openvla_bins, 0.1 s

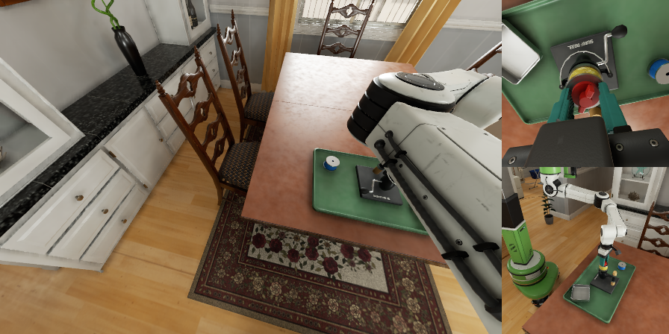R 519 -11 540, 0 58 81, -95 -24 17, 37. Base. Camera 633, 0 -58 -81

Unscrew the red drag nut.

128 128 128 128 103 93 73 128 128 128
